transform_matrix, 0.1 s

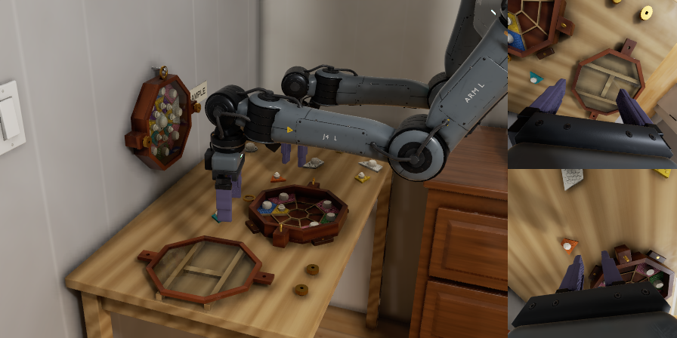R 457 -268 79, 0 1 -100, -94 35 0, 34. L 556 109 138, 0 0 -100, 0 100 0, 94. Base. Camera 341 1192 719, 14 -90 -42, -99 -15 0
right matrix: -0.348 -0.938 0.001 0.457 -0.938 0.348 0.005 -0.268 -0.006 0.001 -1.000 0.079; gripper: 0.034
left matrix: -1.000 0.000 0.000 0.556 0.000 1.000 -0.001 0.109 0.000 -0.001 -1.000 0.138; gripper: 0.094
base: 0.000 0.000 0.000

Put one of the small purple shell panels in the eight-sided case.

right matrix: -0.396 -0.918 0.002 0.452 -0.918 0.396 0.005 -0.330 -0.006 0.000 -1.000 0.079
left matrix: -1.000 0.000 0.000 0.556 0.000 1.000 0.000 0.109 0.000 0.000 -1.000 0.138
